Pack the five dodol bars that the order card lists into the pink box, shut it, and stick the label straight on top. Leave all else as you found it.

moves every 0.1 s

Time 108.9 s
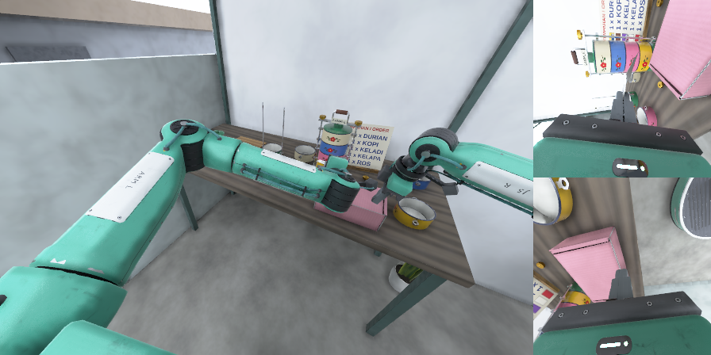C537 R583600350485597521446510416000e648557266 L552583378519525595481596479000e451548343

B475472478
B480477482
B485483486
B490489491
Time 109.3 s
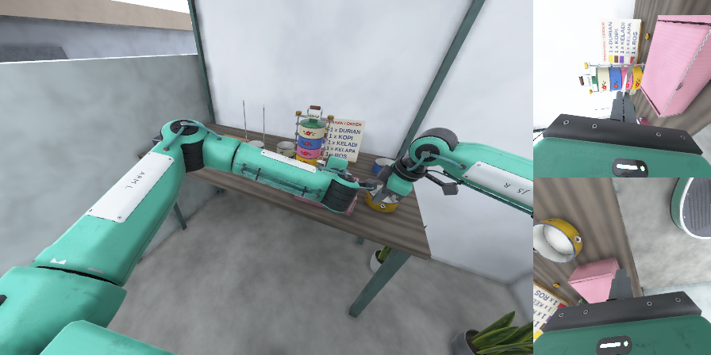C537 R583600350485597521446510416000e648557266 L552583378519525595481596479000e452548343

B496495496
hold
hold
hold
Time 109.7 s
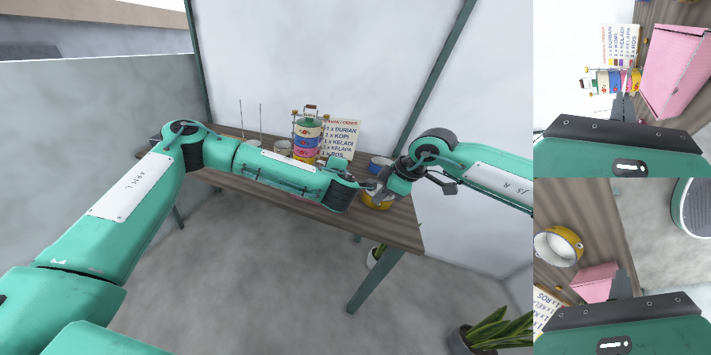C537 R584600350485597520446510416000e648557265 L552583378519525595481596478000e452548343

hold
hold
hold
hold
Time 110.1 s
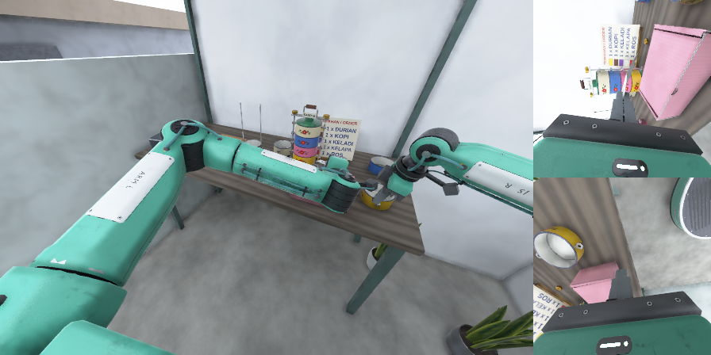C537 R584600350485597521446510416000e648557265 L552583378520525595481596479000e452548343

R498496507500498499500 L495502501501498499500
R496493517500496498500 L493505503501497499500
R493490530500493497500 L494508503501496499500
R489488540499491496500 L495511502502495499500
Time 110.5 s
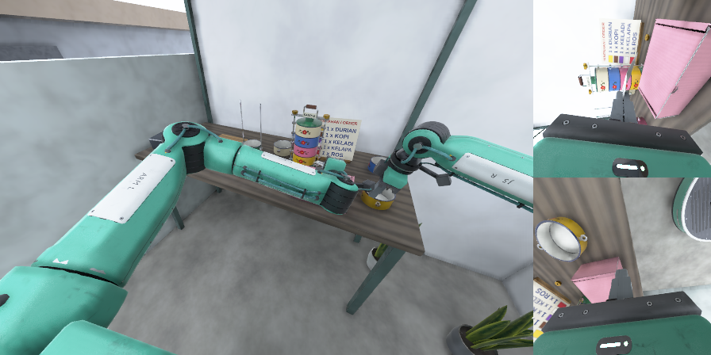C537 R583598357486597519451511413000e644556272 L551585379516524596483596479000e453550343

R488487545499490495500 L497514501503494498500
R487487547500489495500 L498514502502494498500
R486490547500489495500 L500512504502494498500
R485493547500489494500 L501510506502494499500
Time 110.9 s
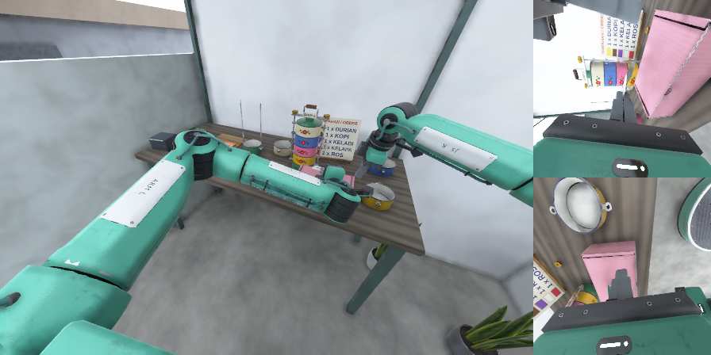C537 R577594377490598516466512407000e630553288 L550591380508520598487597481000e457555343

R481497546500489494500 L504509508502494499500
R477501545500489495500 L506507509502494498500
R475504543500489495500 L507506509502494498500
R476505539501490495500 L507505509502495498500
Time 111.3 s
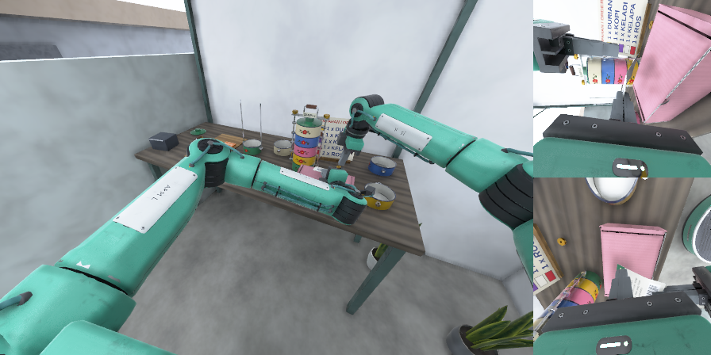C537 R569594396494599513483512402000e608551303 L553595384499518598490598482000e464559341

R480503530501492496500 L506504507502496499500
R487502520501495497500 L505503505502496499500e514504496
R493500510501497498500 L503501502
hold
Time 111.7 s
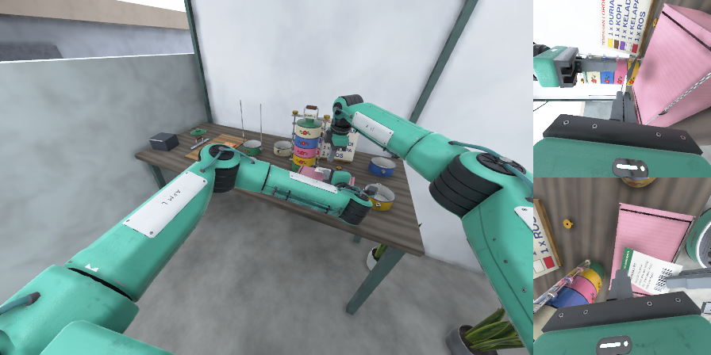C537 R563597406497599513492513401000e593551310 L555598387494515599493599484000e470562340

hold
hold
hold
hold
R500499499 L500498499
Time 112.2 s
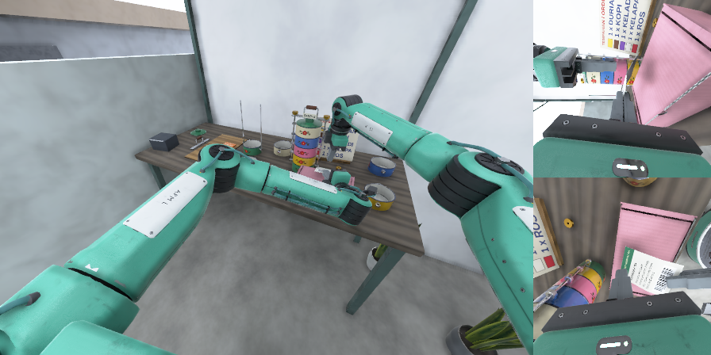C537 R563597406498599514492514401000e593551310 L555598387495515599493598484000e469562340

R501499499
hold
hold
hold
R498505499 L500505502
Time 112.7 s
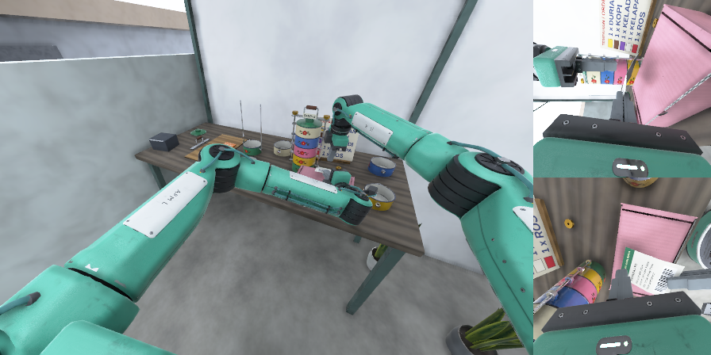C537 R563597406498599514492514401000e593551310 L556597387495515599493598484000e470562340

R497512498 L500511505
R497517498 L500515505
R498518498 L500515503
R497517498 L499513500
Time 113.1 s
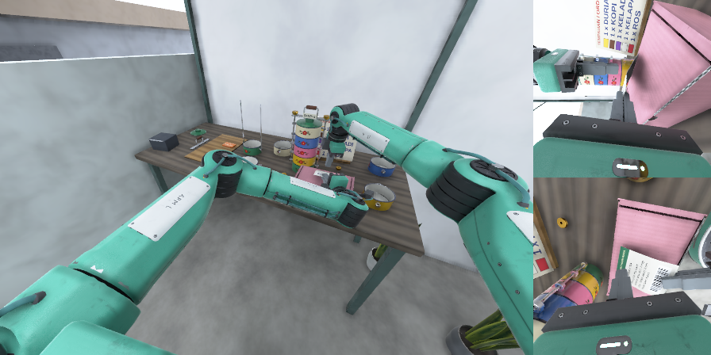C537 R562604406498599514492514401000e594555310 L556604389494515599493598484000e470566339

R498515498 L498512497
R498514497 L498511496
R499512498 L499509497
R499511498 L499505498
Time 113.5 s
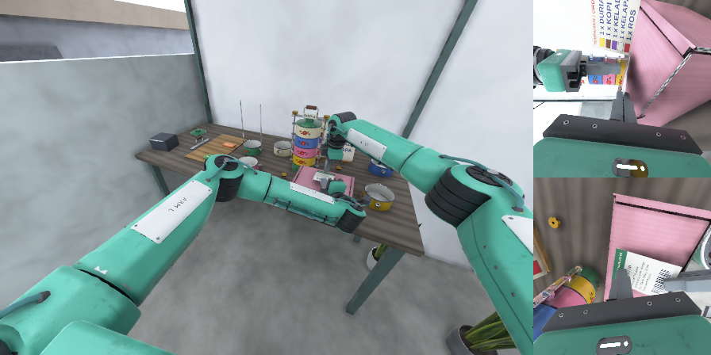C537 R562611406498599514492514401000e594558310 L556609388495515599493598484000e471569339

R499510498
R499508498
R499506499
R499505499
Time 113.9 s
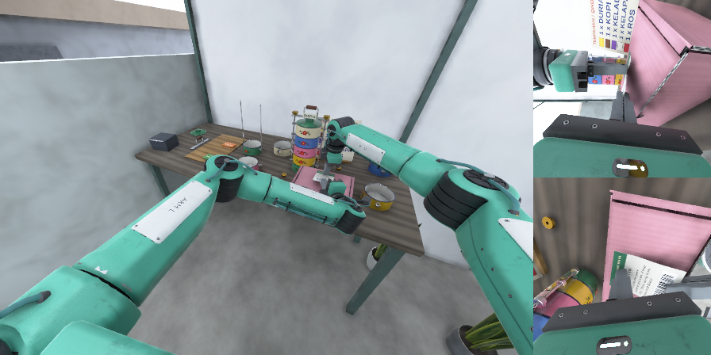C537 R562614406498599514492513401000e595560310 L555609388495515599493598484000e471570339

R499505499
hold
hold
hold
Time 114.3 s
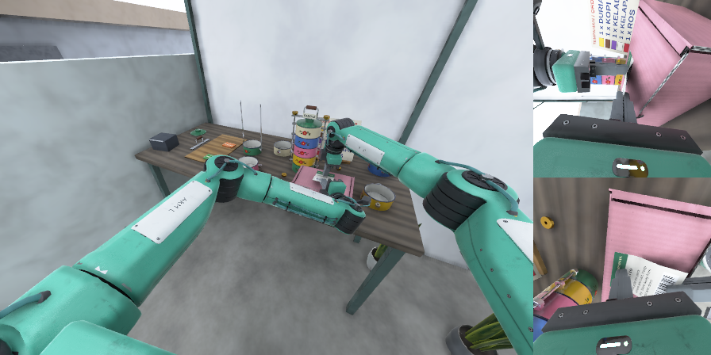C537 R562615406498599514492514401000e595561310 L555609389495516599493598484000e471570339

L499499499500500500516
hold
hold
hold
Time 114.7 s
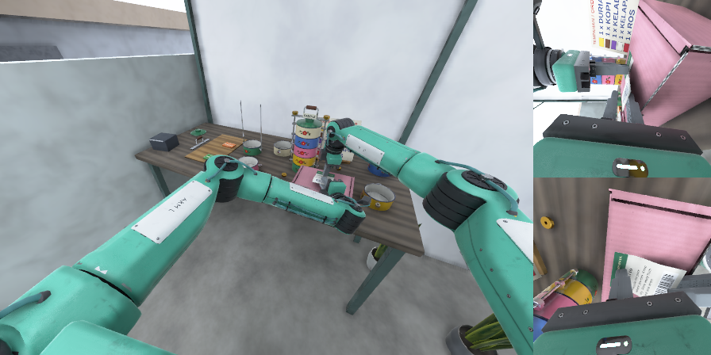C537 R562615406498599514492514401000e595561310 L555609389495516599493598484016e471570339

L498498496
L495495491e499496501
L492493483e496493502
L490493472500501500500
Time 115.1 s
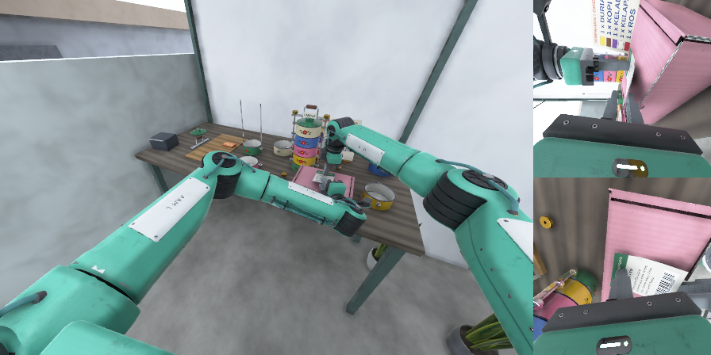C537 R562614406498599514492513401000e595560310 L553606383495515599493598484016e470567340

R499498498 L492491466500505500500
R498491495 L498486460500511500500
R495488489 L503482461500513500500
R491491481 L504484468501511500500
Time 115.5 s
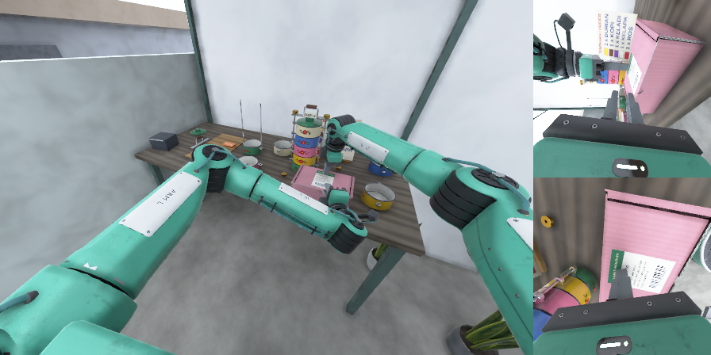C537 R560611403498599514492514401000e597559309 L553601368510516598491598485016e465563341

R491500479 L503490480500507500500
R494507485 L501496492e499495500
R496510492e503504499 Le501497499
R498510496
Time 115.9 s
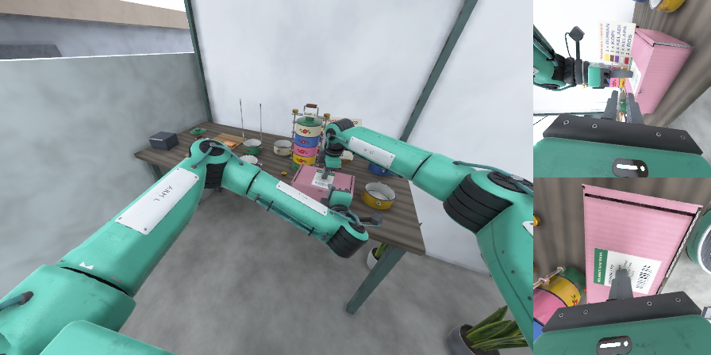C537 R558614397498599514492514401000e602560307 L553599364514516598490598486016e463560341

R499505498
hold
R499501498
R498495497
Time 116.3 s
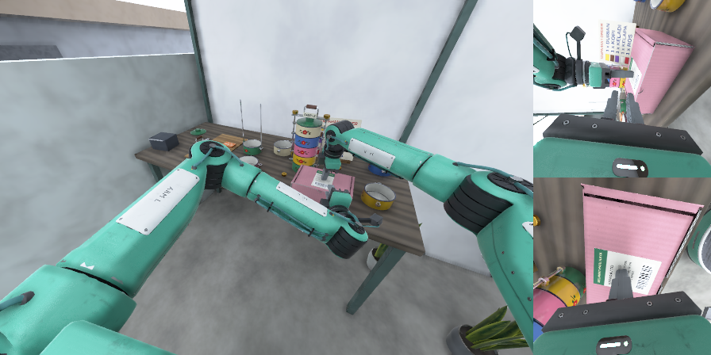C537 R558614397498599514492514401000e603559307 L553599365514516598490598486016e464561341

R496491492
R494490487
R492494483
R491499481
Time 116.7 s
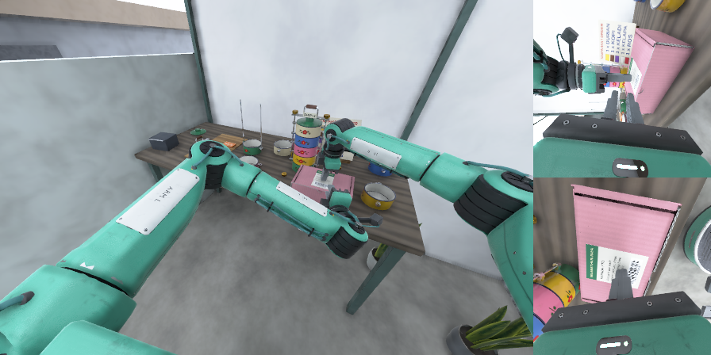C537 R555612392498599514492514401000e606558305 L553599365514516598490598486016e464560342

R493503484
R495507491
R498508497
R499508499
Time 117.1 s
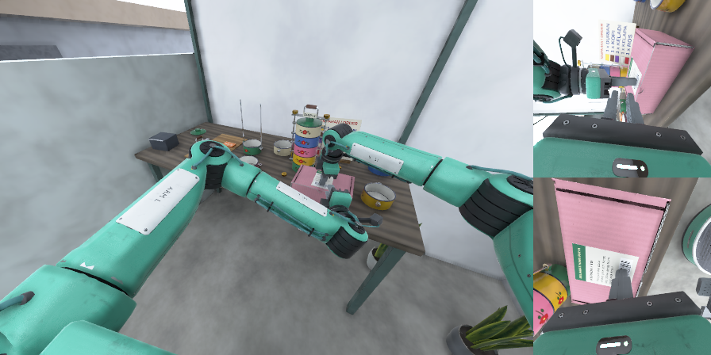C537 R554615389498599514492514401000e608559304 L553599365514516598490598486016e464561342

R499506499
hold
hold
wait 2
R499496499
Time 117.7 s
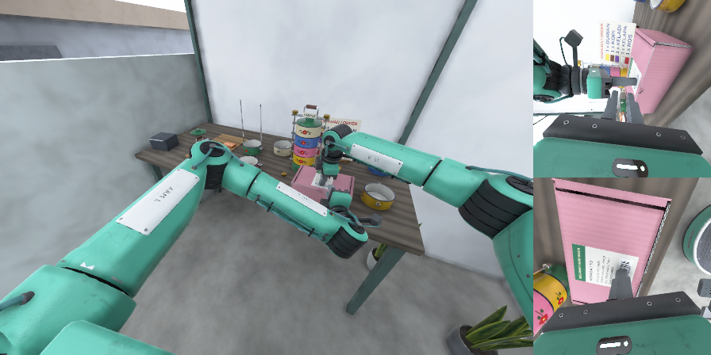C537 R554615389498599514492514401000e608559304 L553599365514516598490598486016e464561342

R499486498
R500475498
R503468496500500500540
R510464493
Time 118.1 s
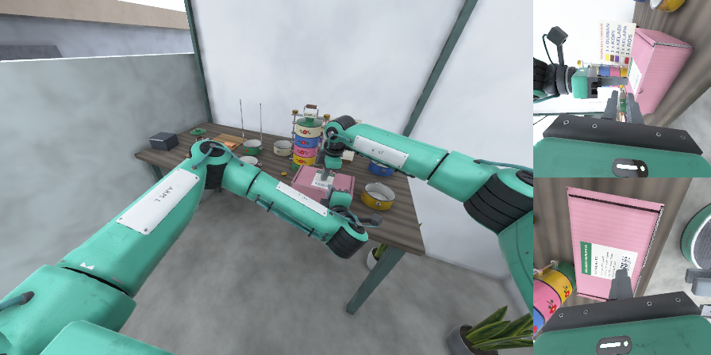C537 R555606388498599514492514401000e609555304 L553599365514516598490598486016e464560341

R518462490
R523460488
R524461487
R520469490
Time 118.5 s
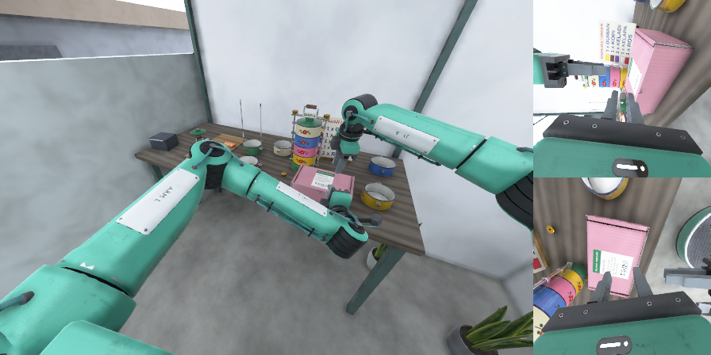C537 R564590384498599514492514401040e615548299 L553599365514516598490598486016e464561342

R513478493 L499499499
R505490496
R501496499
hold
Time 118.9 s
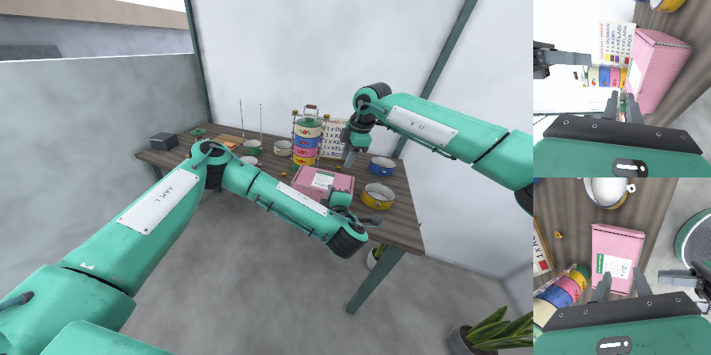C537 R567585382498599514492513401040e618545297 L553599365514516598490598486016e464561342

R499499499
hold
hold
hold
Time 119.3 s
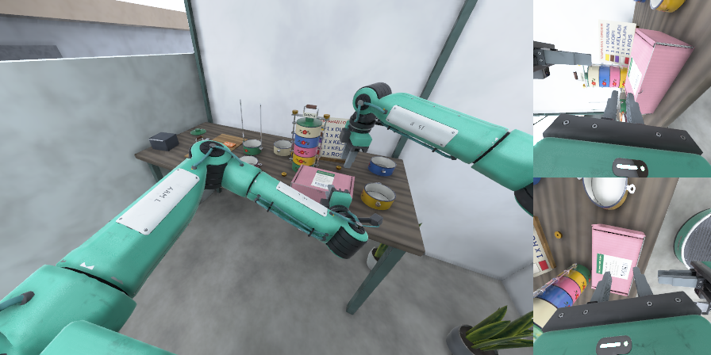C537 R567585382498599514492513401040e618545297 L553599364514516598490598486016e464561342

hold
hold
hold
hold
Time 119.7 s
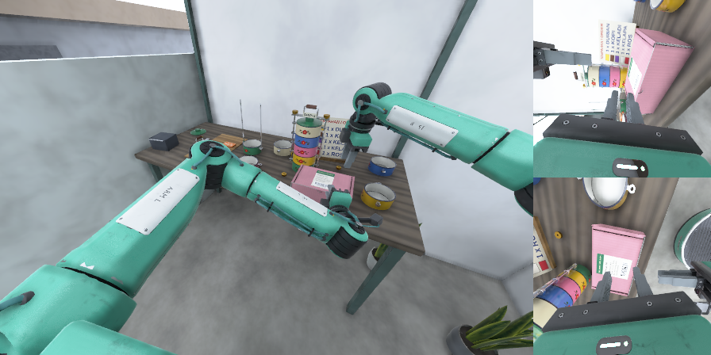C537 R567585382498599514492513401040e618545297 L553599364514516598490598486016e464561342

done
